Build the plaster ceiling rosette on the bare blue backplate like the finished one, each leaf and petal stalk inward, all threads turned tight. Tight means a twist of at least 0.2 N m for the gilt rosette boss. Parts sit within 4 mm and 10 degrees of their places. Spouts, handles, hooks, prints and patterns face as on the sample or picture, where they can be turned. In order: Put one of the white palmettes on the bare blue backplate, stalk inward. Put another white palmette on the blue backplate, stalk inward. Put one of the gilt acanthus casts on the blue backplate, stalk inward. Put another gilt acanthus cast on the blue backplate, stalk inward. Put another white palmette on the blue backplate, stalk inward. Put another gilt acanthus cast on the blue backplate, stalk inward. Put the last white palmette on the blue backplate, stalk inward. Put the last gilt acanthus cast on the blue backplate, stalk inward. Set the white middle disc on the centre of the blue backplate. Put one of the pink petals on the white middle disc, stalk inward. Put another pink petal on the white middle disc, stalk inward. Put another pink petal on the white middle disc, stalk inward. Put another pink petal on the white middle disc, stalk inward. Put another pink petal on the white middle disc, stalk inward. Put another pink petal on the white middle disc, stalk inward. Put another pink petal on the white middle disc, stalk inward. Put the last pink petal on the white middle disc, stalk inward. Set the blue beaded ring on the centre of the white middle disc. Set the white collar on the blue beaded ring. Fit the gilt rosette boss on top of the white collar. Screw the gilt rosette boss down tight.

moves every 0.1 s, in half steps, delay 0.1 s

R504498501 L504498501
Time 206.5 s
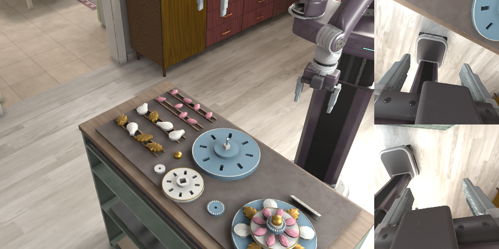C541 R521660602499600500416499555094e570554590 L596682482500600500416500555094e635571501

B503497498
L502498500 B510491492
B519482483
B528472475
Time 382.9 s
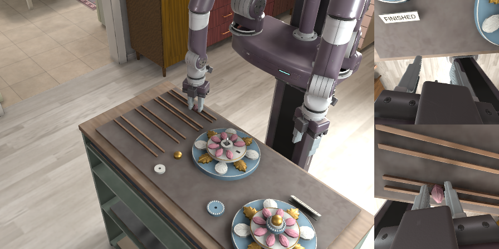C541 R505735541500600500410500543030e515609550 L586702454500600500455500589055e597579474

R500500500500500500496
hold
R500498502498500502496
hold
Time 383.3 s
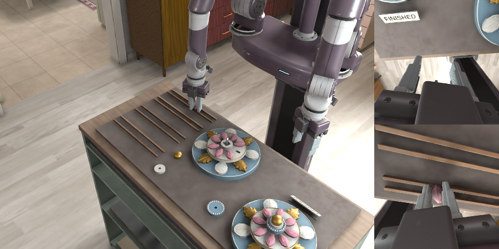C541 R505735541500600501410500543023e515609550 L586702454500600500455500589055e597579474

R502496502500500500496
R502482502500500500505
R502466498500498500500
R511452486500486500500
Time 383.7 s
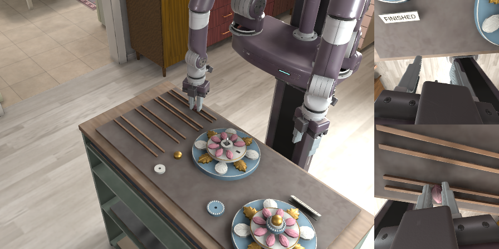C541 R505734541500600500410500543021e515608551 L586702454500600500455500589055e597579474

R520446469500474500500
R528452450500466498500
R534462437500464498500
R537472432500464498500
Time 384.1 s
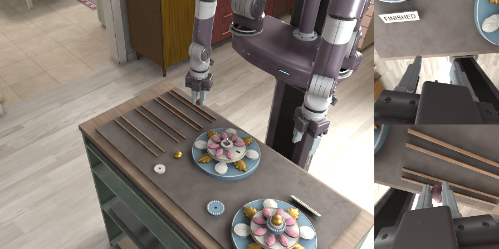C541 R508723535499600500404499529021e522599550 L586702455500600500455500589055e597579474

R538476430500462500500
R540480430498462500500
R540482430498462498500
R539482432500464498500
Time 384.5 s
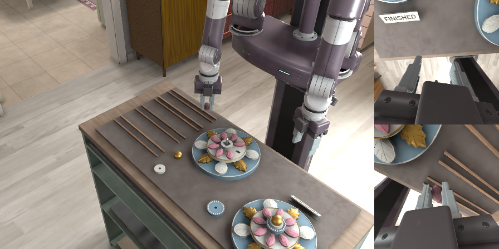C541 R516718520499600500400499502021e530597544 L586702454500600500455500589055e597579474

R538482430500464498500
R538482428498462498500
R540482428498462498500
R540482428498462500500
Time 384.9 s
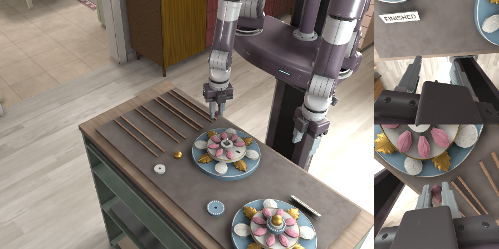C541 R524714505500600501403500475021e536597537 L586702454500600500455500589055e597579474

R540484430498462500500
R540488430498462500500
R540492430500464498500
R538496428500464498500
